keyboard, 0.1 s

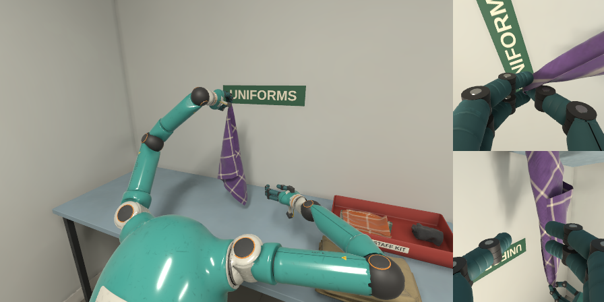R 191 493 960, -38 9 92, -93 0 -38, 36, tips 0 -27 146, 12 26 147, -12 26 147. L 4 151 1186, 46 21 86, -39 92 -1, 0, tips 0 5 146, 12 -3 146, -12 -4 148. Base. Camera 735, -1 32 95, 100 3 0

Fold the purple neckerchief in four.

-
